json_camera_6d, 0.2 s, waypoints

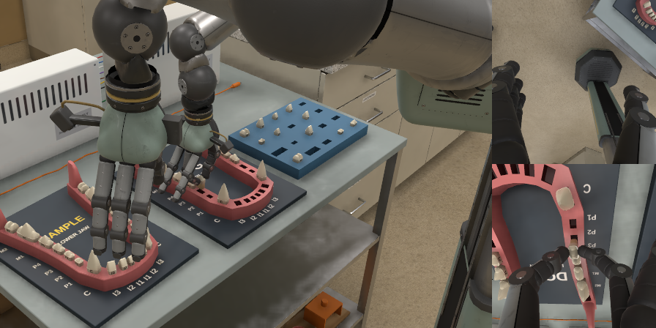R -100 26 1424, -1 82 58, -65 43 -63, 10, tips 0 -15 145, 23 99 133, 0 12 147, -23 96 135. L -131 53 795, -5 84 54, 18 -52 83, 126, tips 0 76 145, 23 -74 147, 0 -74 147, -23 -74 147. Base. Camera 882, 5 -84 -54
{"right": {"position": [-0.100, 0.026, 1.424], "rotation": [0.764, 0.380, -0.522, -0.645, 0.434, -0.629], "gripper": 0.010, "thumb": [0.000, -0.015, 0.145], "index": [0.023, 0.099, 0.133], "middle": [0.000, 0.012, 0.147], "ring": [-0.023, 0.096, 0.135]}, "left": {"position": [-0.131, 0.053, 0.795], "rotation": [-0.982, -0.137, 0.126, 0.180, -0.523, 0.833], "gripper": 0.126, "thumb": [0.000, 0.076, 0.145], "index": [0.023, -0.074, 0.147], "middle": [0.000, -0.074, 0.147], "ring": [-0.023, -0.074, 0.147]}, "base": [0.000, 0.000, 0.000]}

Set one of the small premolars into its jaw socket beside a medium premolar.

{"right": {"position": [-0.099, 0.028, 1.426], "rotation": [0.764, 0.383, -0.520, -0.645, 0.429, -0.632], "gripper": 0.000, "thumb": [0.000, -0.013, 0.144], "index": [0.023, 0.099, 0.133], "middle": [0.000, 0.009, 0.146], "ring": [-0.023, 0.099, 0.133]}, "left": {"position": [-0.131, 0.053, 0.795], "rotation": [-0.982, -0.138, 0.126, 0.180, -0.522, 0.833], "gripper": 0.126, "thumb": [0.000, 0.076, 0.145], "index": [0.023, -0.074, 0.147], "middle": [0.000, -0.074, 0.147], "ring": [-0.023, -0.074, 0.147]}, "base": [0.000, 0.000, 0.000]}
